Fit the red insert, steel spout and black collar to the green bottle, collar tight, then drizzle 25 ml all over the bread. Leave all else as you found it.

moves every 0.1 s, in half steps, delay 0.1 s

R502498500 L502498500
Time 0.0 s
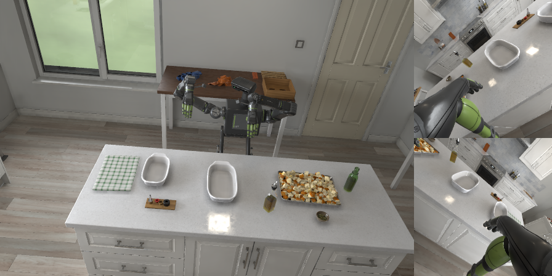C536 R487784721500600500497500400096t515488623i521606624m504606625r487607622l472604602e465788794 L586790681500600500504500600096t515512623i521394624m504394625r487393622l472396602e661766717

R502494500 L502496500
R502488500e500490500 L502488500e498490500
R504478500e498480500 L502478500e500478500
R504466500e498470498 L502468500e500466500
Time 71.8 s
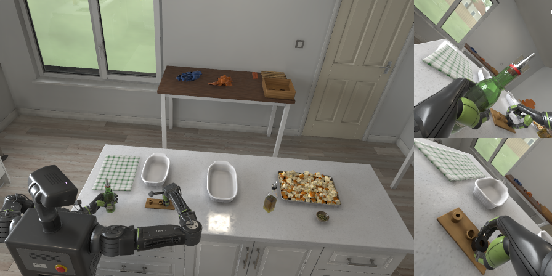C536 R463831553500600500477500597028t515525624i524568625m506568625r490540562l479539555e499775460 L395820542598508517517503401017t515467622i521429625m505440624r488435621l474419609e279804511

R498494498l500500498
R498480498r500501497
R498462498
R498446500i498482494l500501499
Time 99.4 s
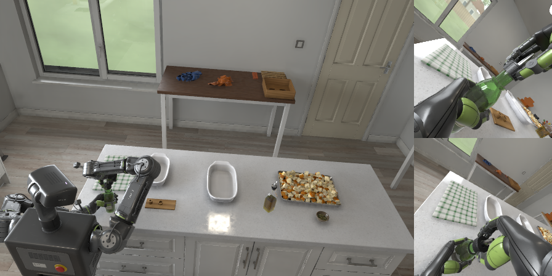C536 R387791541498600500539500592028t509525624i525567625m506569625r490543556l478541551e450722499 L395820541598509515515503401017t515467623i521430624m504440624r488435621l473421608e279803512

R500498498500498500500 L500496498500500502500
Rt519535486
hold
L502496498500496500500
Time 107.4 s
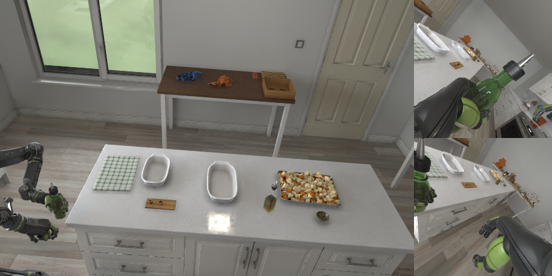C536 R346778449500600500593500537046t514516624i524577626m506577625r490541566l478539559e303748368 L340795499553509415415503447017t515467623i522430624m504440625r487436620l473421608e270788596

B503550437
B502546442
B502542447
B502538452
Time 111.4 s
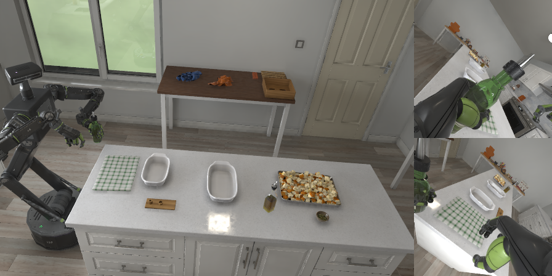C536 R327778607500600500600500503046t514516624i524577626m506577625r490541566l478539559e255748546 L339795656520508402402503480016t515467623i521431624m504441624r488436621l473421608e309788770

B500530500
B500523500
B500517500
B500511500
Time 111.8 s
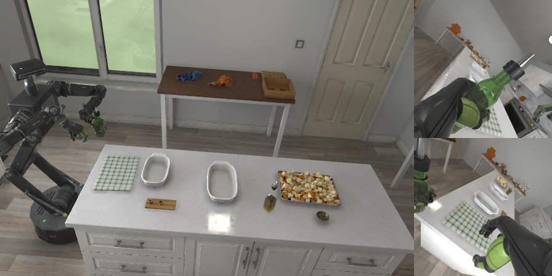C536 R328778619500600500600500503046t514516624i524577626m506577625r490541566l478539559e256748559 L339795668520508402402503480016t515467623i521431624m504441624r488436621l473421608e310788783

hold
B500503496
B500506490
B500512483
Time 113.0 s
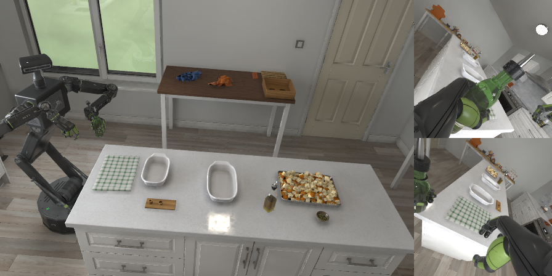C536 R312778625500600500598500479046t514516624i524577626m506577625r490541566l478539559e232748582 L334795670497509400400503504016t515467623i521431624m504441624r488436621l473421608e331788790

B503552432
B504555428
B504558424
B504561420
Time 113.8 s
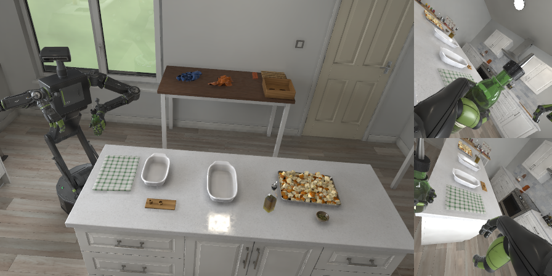C536 R287778645500600500579500439046t514516624i524577626m506577625r490541566l478539559e197748640 L327795675453509412412503547016t515467623i521431624m504441624r488436621l473421608e376788784

B505565415
B505566414
B505565416
B505563418
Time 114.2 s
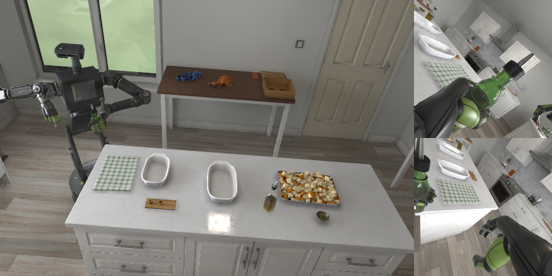C536 R278778660500600500561500420046t514516624i524577626m506577625r490541566l478539559e189748679 L324795679432509427427503568016t515467623i521431624m504441624r488436621l473421608e399788772

B505562419
B505559421
B504557424
B504554429
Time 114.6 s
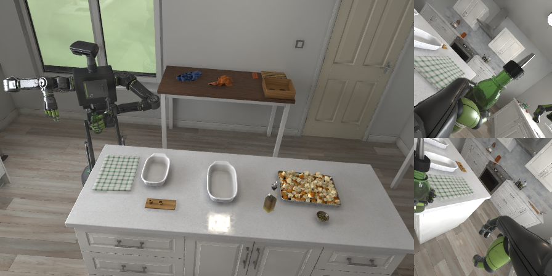C536 R273778675500600500540500408046t514516624i524577626m506577625r490541566l478539559e191748716 L323795683417509445445503584016t515467623i521431624m504441624r488436621l473421608e418788756

B503552432
B503548437
B502545441
B502540448
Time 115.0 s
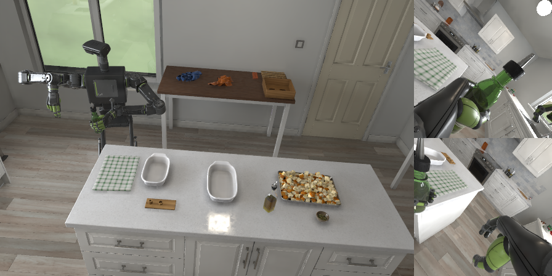C536 R272778689500600500521500402046t514516624i524577626m506577625r490541566l478539559e200748746 L322795687408509463463503593016t515467623i521431624m504441624r488436621l473421608e430788738

B502536453
B501532458
B501527464
B501522472
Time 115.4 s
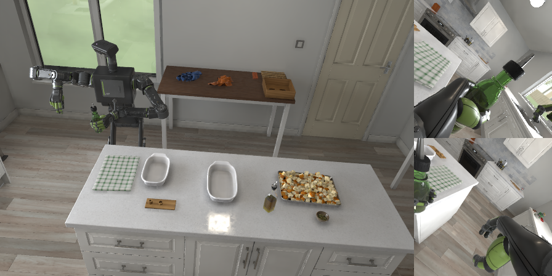C536 R273778698500600500507500400046t514516624i524577626m506577625r490541566l478539559e210748766 L322795689403509476476503597016t515467623i521431624m504441624r488436621l473421608e436788725

B500517478
Li501509498m500504499r500506498l501502500 B500512485
B500506491
B500502497
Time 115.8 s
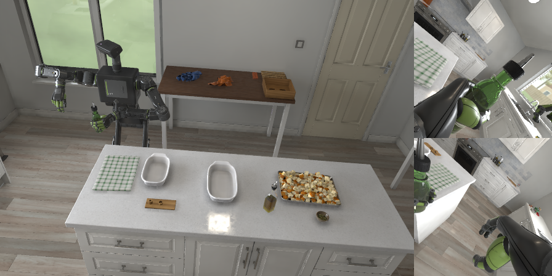C536 R274778702500600500502500400046t514516624i524577626m506577625r490541566l478539559e216748774 L323795690402508481481503598016t515467623i521431624m504441624r488436621l473421608e439788718

B500502500
B501506501
B501510500
B501513500
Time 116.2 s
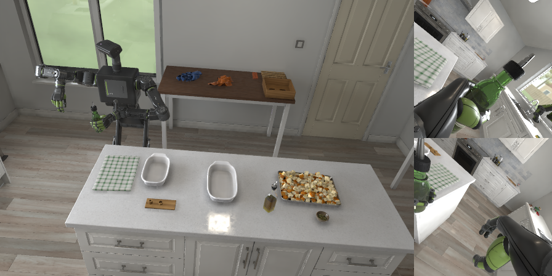C536 R274779702500600500501500400046t514516624i524577626m506577625r490541566l478539559e217749775 L323795690402509482482503598016t515467623i522431624m504440624r487436620l473421608e440788717

B501517499
B502521499
B502524499
B502526500
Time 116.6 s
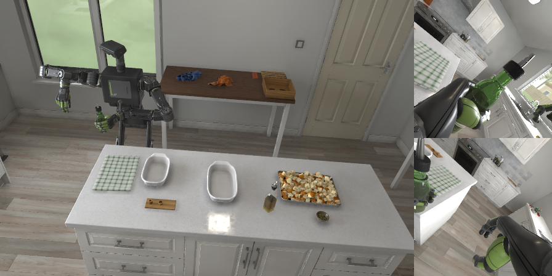C536 R283778701500600500501500400046t514516624i524577626m506577625r490541566l478539559e224748774 L331795689402509482482503598016t515467623i522431624m504440624r487436620l473421608e447788717

B502529500
B503533499
B503536499
B504539499
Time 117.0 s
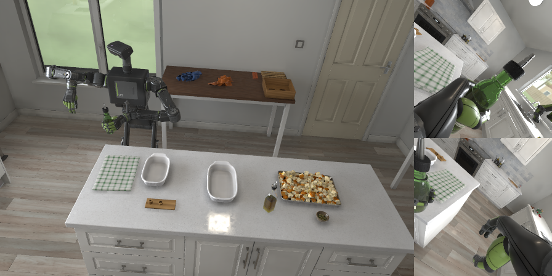C536 R295778700500600500501500400046t514516624i524577626m506577625r490541566l478539559e237748772 L344795687402509482482503598016t515467623i522431624m504440624r487436620l473421608e459788715

B504542499
B504545499
B504548499
Li500508499m500506498 B504551499
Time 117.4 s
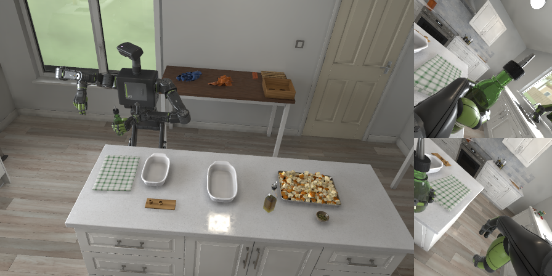C536 R314778697500600500501500400046t514516624i524577626m506577625r490541566l478539559e254748770 L362795684402509482482503598016t515467623i522431624m504440624r487436620l473421608e477788712

B504553499
B505555499
B505557499
B505560499
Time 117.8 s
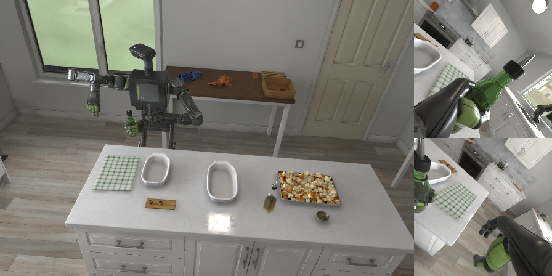C536 R336778694500600500500500400046t514516624i524577626m506577625r490541566l478539559e277748767 L385795681402509483483503598017t515467623i522431624m504441624r487436620l473422608e499788708

B505562499
B506565499
B506567498
B506567498
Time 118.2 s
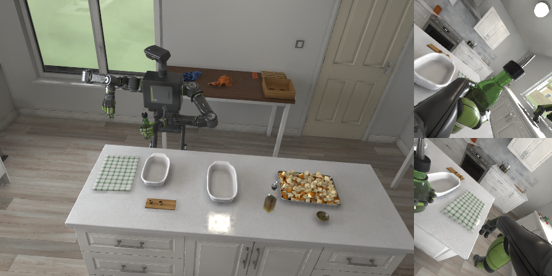C536 R363778690500600500500500400046t514516624i524577626m506577625r490541566l478539559e303748764 L411795677402509483483503598017t515467623i522431624m504441624r487436620l473422608e525788704

B506568499
B506570499
B506572498
B506572498
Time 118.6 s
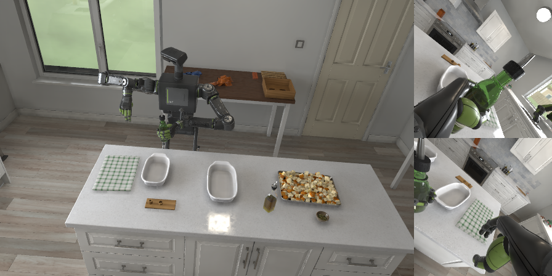C536 R392778686500600500499500400046t514516624i524577626m506577625r490541566l478539559e332748760 L440795672402509483484503599017t515467623i522431624m504441624r487436620l473422608e554788698

B506573499
B506575499
B507575498
B507575498
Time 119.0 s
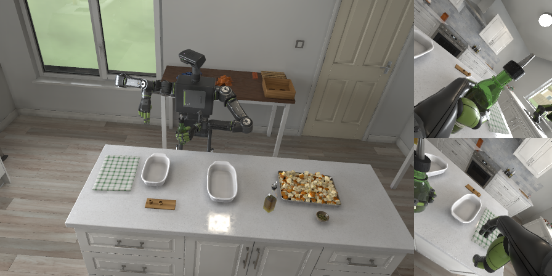C536 R423778681500600500499500400046t514516624i524577626m506577625r490541566l478539559e363748755 L471795668402509484484503599017t515467623i522431624m504441624r487436620l473422608e585788693

B507576498
B506576499
B506575499
B506575499
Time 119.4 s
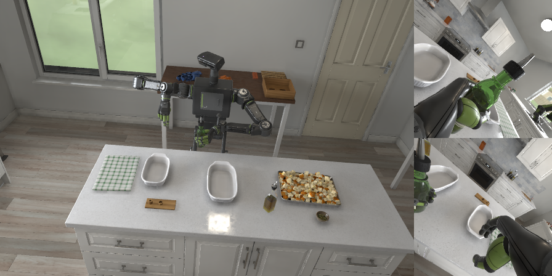C536 R455778676500600500499500400046t514516624i524577626m506577625r490541566l478539559e395748750 L503795662402509484484503599016t515467623i522431624m504441624r487436620l473422608e616788687

B507574498
B507575498
B507574498
B506574499
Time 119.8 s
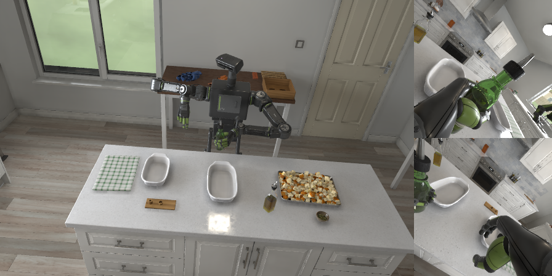C536 R486778670500600500498500400046t514516624i524577626m506577625r490541566l478539559e427748746 L534795657402509485485503599016t515467623i522431624m504441624r487436620l473422608e648788681

B506572499
B506571498
B506570498
B506568499
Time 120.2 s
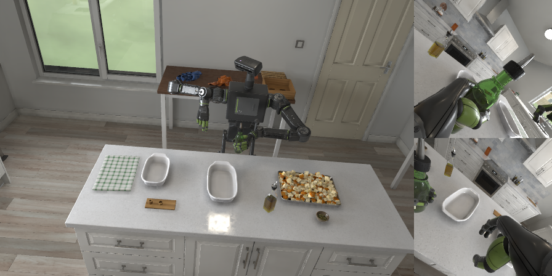C536 R516778666500600500497500400046t514516624i524577626m506577625r490541566l478539559e458749741 L565795652401509485485503599017t515467623i522431624m504441624r487436620l473422608e679788675

B506566499
B506565498
B505563498
B505562499
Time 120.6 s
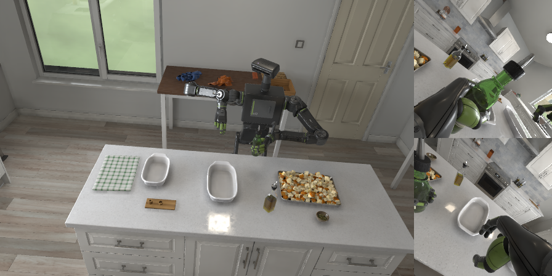C536 R544778660500600500497500400046t514516624i524577626m506577625r490541566l478539559e486748736 L592795646401509486486503599016t515467623i522431624m504441624r487436620l473422608e706788670

B505558499
B505556499
B505553499
B505552499
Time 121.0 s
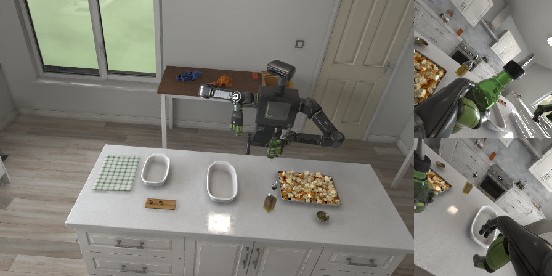C536 R569778656500600500497500400046t514516624i524577626m506577625r490541566l478539559e511748732 L617795642401509486486503599016t515467623i522431624m504441624r487436620l473422608e731788665

B504550499
B504547499
B504543499
B503540499
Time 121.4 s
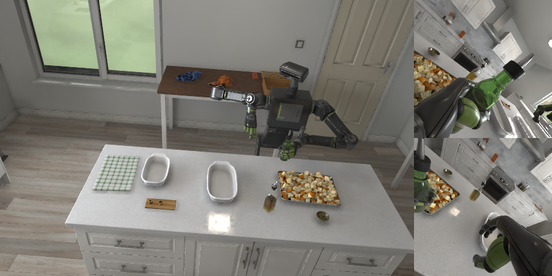C536 R589778652500600500496500400046t514516624i524577626m506577625r490541566l478539559e533748728 L637795638401508486486503599016t515467623i522431624m504441624r487436620l473422608e752788660

B503538499
B503534499
B503531499
B502529500
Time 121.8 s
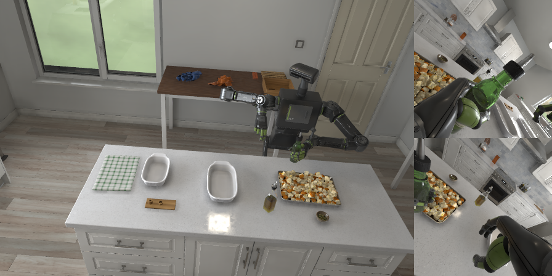C536 R604778650500600500496500400046t514516624i524577626m506577625r490541566l478539559e549748726 L652795635401509487487503599016t515467623i522431624m504441624r487436620l473422608e768788657

B502526500
B502522500
B502518499
B501515499
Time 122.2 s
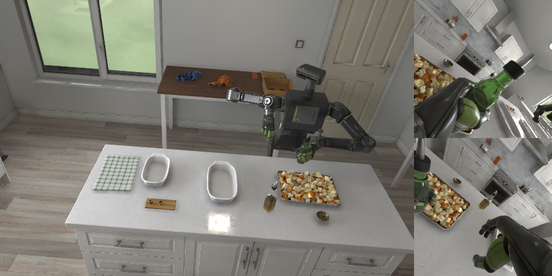C536 R615778648500600500496500400046t514516624i524577626m506577625r490541566l478539559e560748723 L663795633401508487487503599016t515467623i522431624m504441624r487436620l473422608e779788655

B501511500
B501508500
B500505500
R500498502
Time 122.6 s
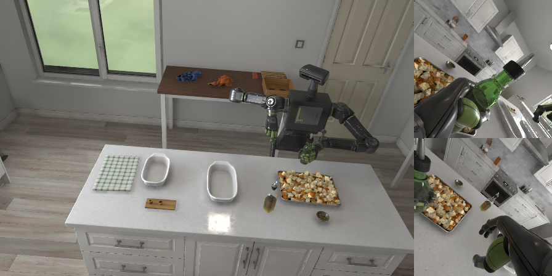C536 R619778647500600500496500400046t514516624i524577626m506577625r490541566l478539559e565748723 L667795632401509487487503599016t515467623i522431624m504441624r487436620l473422608e784788654

hold
hold
Lt502477492i499509499l499501500
hold
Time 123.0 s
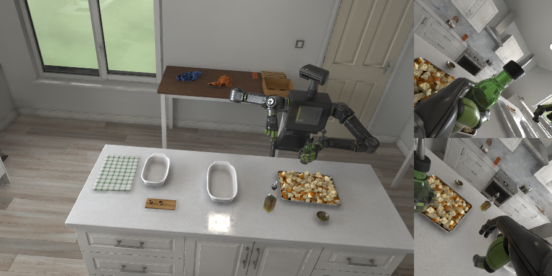C536 R619778647500600500496500400046t514516624i524577626m506577625r490541566l478539559e565748723 L667795632401509487487503599017t515467623i522431624m504441624r487436620l473422608e785788654

hold
Li500510498l500502501
hold
hold
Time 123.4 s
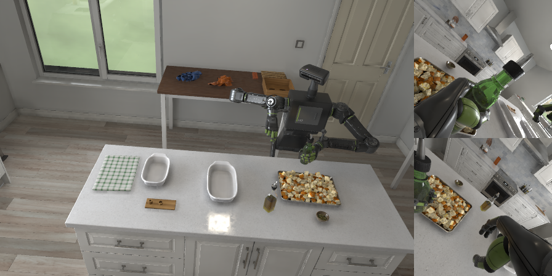C536 R619778647500600500496500400046t514516624i524577626m506577625r490541566l478539559e565748723 L667795632401509487487503599017t515467623i521430624m504441624r487436620l472422609e785788654

L516496487496494494500l501501500
L533496471492486490500
L554494452485476485500
L568494439479470479500
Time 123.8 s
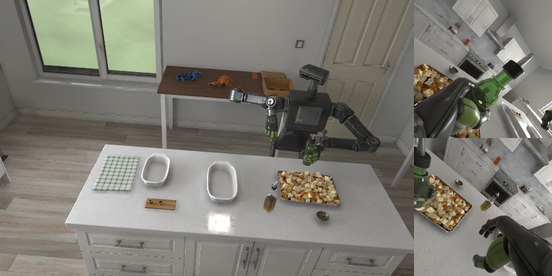C536 R619778647500600500496500400046t514516624i524577626m506577625r490541566l478539559e565748723 L671795628403512479480508598016t516467623i521431624m504441624r487436620l472422609e786787654

L577494427477464477500
L581494423477462475500
L581494421475462475500e518482507
L581494419475462473500e512480504
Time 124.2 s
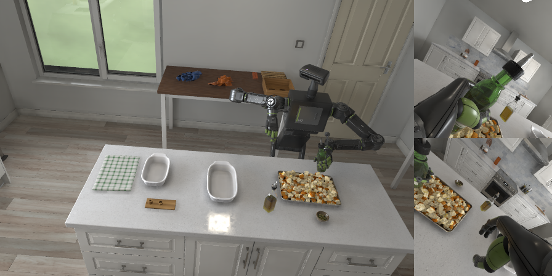C536 R619778647500600500496500400046t514516624i524577626m506577625r490541566l478539559e565748723 L688795610415523452459529586016t516467623i521431624m504441624r487436620l472422609e792784656

L581496419475466471500t500476492e510482504
L581498419475470467500e512484506
L583498419474474463500e514484507
L581498419474480459500e514482507
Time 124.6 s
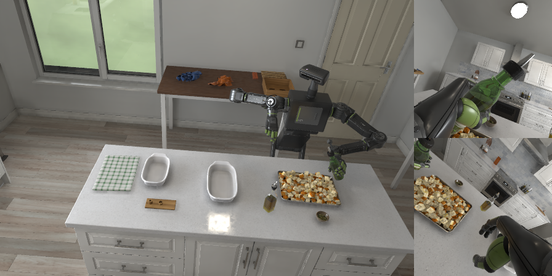C536 R619778647500600500496500400046t514516624i524577626m506577625r490541566l478539559e565749723 L705795591435527429450555567017t515468623i521431624m504441624r487436620l472422609e795780658

L579500423478486455500e516480509
L575500427480490453500e516480509
L571502429480494451500e514478507
L567504433482498449500e508480504
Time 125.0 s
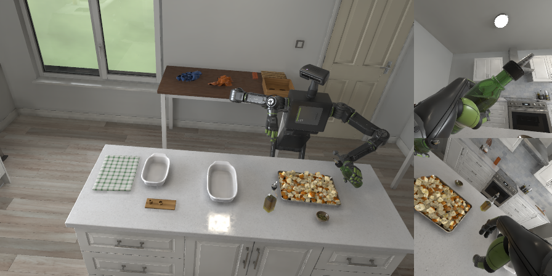C536 R619778647500600500496500400046t514516624i524577626m506577625r490541566l478539559e565748723 L722796573453533418467579551017t515468623i521431624m504441624r487436620l472422609e799776660

L562500437484500451500e504484502
L556500444486500457500e498486496
L542502458491500466500
L527500475495500478500
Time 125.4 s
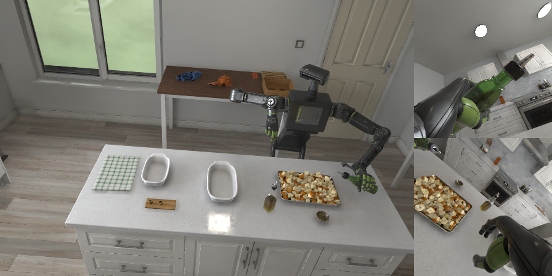C536 R619778647500600500496500400046t514516624i524577626m506577625r490541566l478539559e565748723 L735798559465537414496591540017t515468623i521431624m504441624r487436620l472422609e800772660

L516494489498500488500
hold
hold
L500496504500498502500
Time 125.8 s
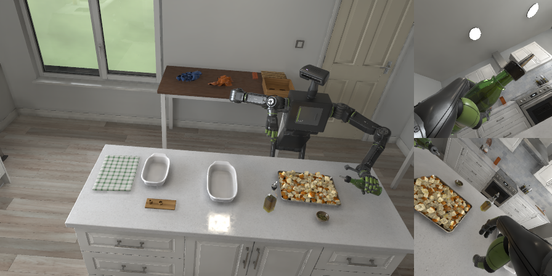C536 R619778647500600500496500400046t514516624i524577626m506577625r490541566l478539559e565749723 L738798556468538413503592539017t515468623i521431624m504441624r487436620l472422609e800772660

L500496502
hold
L502494502500500496500
L508492500493500476500
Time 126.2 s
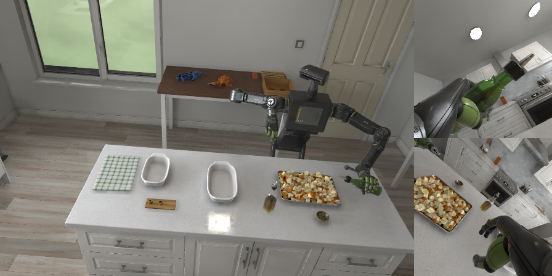C536 R619778647500600500496500400046t514516624i524577626m506577625r490541566l478539559e565749723 L738798556468537413503592538017t515468623i521431624m504441624r487436620l472422609e800772660

L516490495486500455500
L516488487482500445500
L505490482482502443500e485478487
L473488487484502443500e475474479
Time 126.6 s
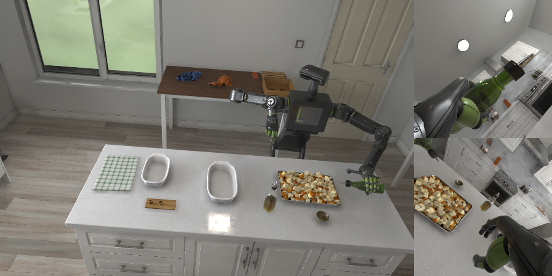C536 R619778647500600500496500400046t514516624i524577626m506577625r490541566l478539559e565749723 L741796554481536409533590528017t515468623i521431624m504441624r487436620l472422609e800770660

Re500494502 L442486494484500447500e467476475
L412492506491500466500e455488468
L400494510e451500468
L396492512e443504466
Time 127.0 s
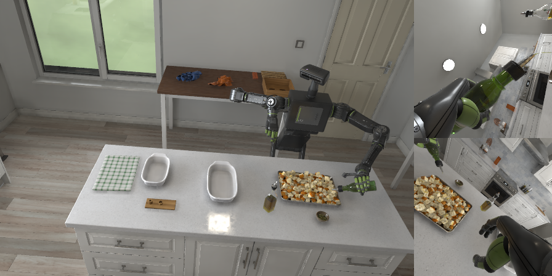C536 R619778647500600500496500400046t514516624i524577626m506577625r490541566l478539559e565748723 L727795552491531405559578520017t515468623i521431624m504441624r487436620l473422609e794765655

Re500504496 L398496512e437502467
L396496512e431504467
L398496512500500500500e429506471
L398494512e425506473
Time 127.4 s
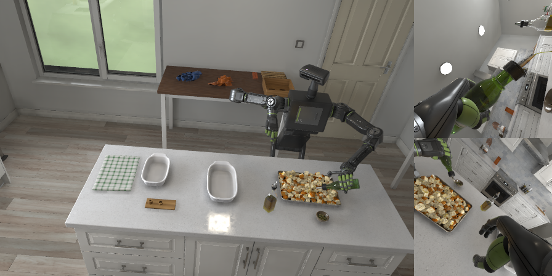C536 R619778647500600500496500400046t514516624i524577626m506577625r490541566l478539559e565748723 L705795554491531405559578520017t515468623i521431624m504441624r487436620l473422609e781766649

L398496512e423506477
L407496520e429506483
L425494529e445506488
L474494543e492496496
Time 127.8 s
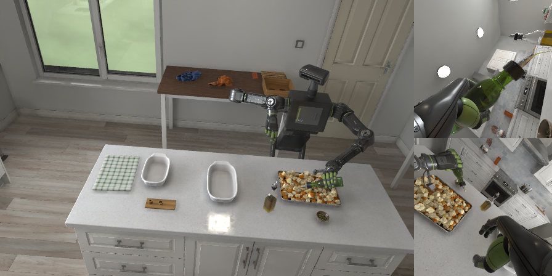C536 R619778647500600500496500400046t514516624i524577626m506577625r490541566l478539559e565748723 L683795558491531405559578520017t515468623i521431624m504441624r487436620l473422609e766767644

L526496553
L575494533
L598496508
L608498494e575494525
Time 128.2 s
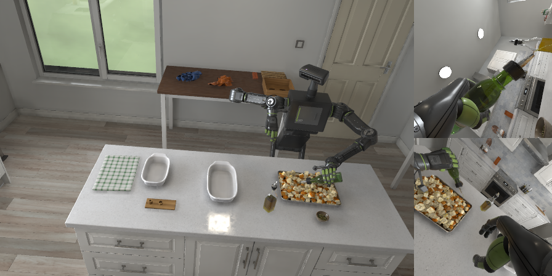C536 R619778647500600500496500400046t514516624i524577626m506577625r490541566l478539559e565748723 L690795565491531405559578520017t515468623i521431624m504441624r487436620l473422609e771766645

L606498492e571488529
L606496494e571494533
L604496496e570498537
L606494496e564498537
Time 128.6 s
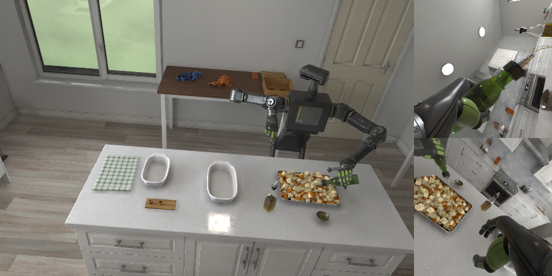C536 R619778647500600500496500400046t514516624i524577626m506577625r490541566l478539559e565749723 L713795563491531405559578520017t515468623i521431624m504441624r487436620l473422609e787764651

L606498494e556496538
L604496494e549500536
L600498496e545502536
L592492506e544496538
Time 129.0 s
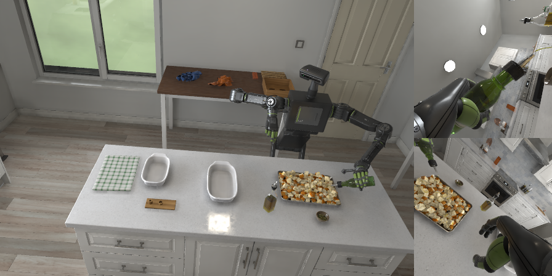C536 R619778647500600500496500400046t514516624i524577626m506577625r490541566l478539559e565749723 L735795561491531405559578519017t515468623i521431624m504441624r487436620l473422609e800764660

L575498519e542508538
L530496539e535518535
L478496551e517510521
L434494541e492504490
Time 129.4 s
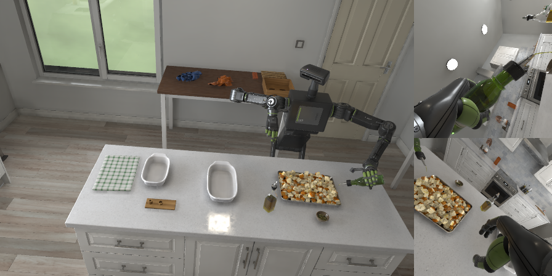C536 R619778647500600500496500400046t514516624i524577626m506577625r490541566l478539559e565748723 L746795566491531405559578520017t515468623i521431624m504441624r487436620l473422609e809765669

L409492520e467502463
L396496510i500508499m501506498r501504499l501501500e452500450
L396498510e446500448
L398496512e442502450
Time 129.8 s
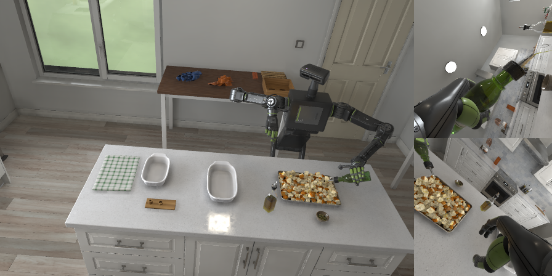C536 R619778647500600500496500400046t514516624i524577626m506577625r490541566l478539559e565748723 L727795570491531405559578520017t515468623i521431624m505441624r488436620l473421609e804766663

L400496514e436504451
L402496512e432502455
L400496512e426504457
L402494510e422504461
